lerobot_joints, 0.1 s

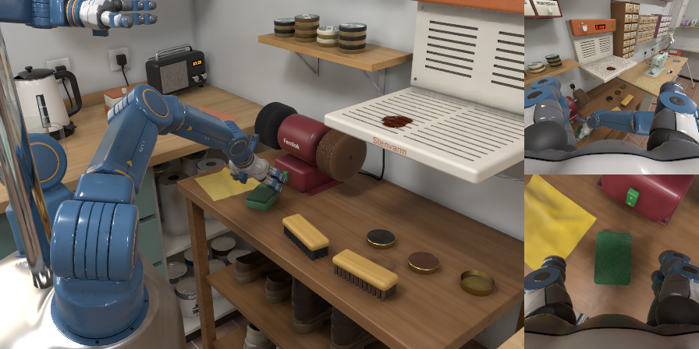R joints -58 89 -50 66 71 22 54, 605 228 904, 53 28 -80, 47 -88 0, 113, tips 0 -69 116, 15 67 118, -15 67 118. L joints 6 -30 -22 124 62 66 -11, 324 247 1382, 70 -71 -7, -71 -70 3, 115, tips 0 72 116, 15 -71 117, -15 -71 117. Torso joints 219. Camera -158 -858 1581, 52 73 -45, 80 -60 -4
{"right_j1.pos": -57.8, "right_j2.pos": 89.5, "right_j3.pos": -50.2, "right_j4.pos": 65.6, "right_j5.pos": 71.2, "right_j6.pos": 22.3, "right_j7.pos": 54.4, "right_grip.pos": 98, "right_thumb_x.pos": 0.0, "right_thumb_y.pos": -68.8, "right_thumb_z.pos": 116.4, "right_index_x.pos": 15.3, "right_index_y.pos": 66.6, "right_index_z.pos": 118.0, "right_middle_x.pos": -15.3, "right_middle_y.pos": 66.6, "right_middle_z.pos": 118.0, "left_j1.pos": 6.0, "left_j2.pos": -30.0, "left_j3.pos": -21.5, "left_j4.pos": 124.4, "left_j5.pos": 62.2, "left_j6.pos": 65.8, "left_j7.pos": -11.2, "left_grip.pos": 100, "left_thumb_x.pos": 0.0, "left_thumb_y.pos": 72.0, "left_thumb_z.pos": 115.6, "left_index_x.pos": 15.2, "left_index_y.pos": -70.7, "left_index_z.pos": 117.3, "left_middle_x.pos": -15.2, "left_middle_y.pos": -70.7, "left_middle_z.pos": 117.3, "t1.pos": 219.1}

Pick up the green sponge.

{"right_j1.pos": -55.4, "right_j2.pos": 93.0, "right_j3.pos": -49.7, "right_j4.pos": 61.3, "right_j5.pos": 71.0, "right_j6.pos": 21.2, "right_j7.pos": 55.6, "right_grip.pos": 80, "right_thumb_x.pos": 0.0, "right_thumb_y.pos": -57.8, "right_thumb_z.pos": 115.4, "right_index_x.pos": 15.3, "right_index_y.pos": 55.6, "right_index_z.pos": 117.0, "right_middle_x.pos": -15.3, "right_middle_y.pos": 55.6, "right_middle_z.pos": 117.0, "left_j1.pos": 6.1, "left_j2.pos": -30.1, "left_j3.pos": -21.5, "left_j4.pos": 124.4, "left_j5.pos": 62.2, "left_j6.pos": 65.9, "left_j7.pos": -11.2, "left_grip.pos": 100, "left_thumb_x.pos": 0.0, "left_thumb_y.pos": 72.0, "left_thumb_z.pos": 115.6, "left_index_x.pos": 15.2, "left_index_y.pos": -70.7, "left_index_z.pos": 117.3, "left_middle_x.pos": -15.2, "left_middle_y.pos": -70.7, "left_middle_z.pos": 117.3, "t1.pos": 219.1}
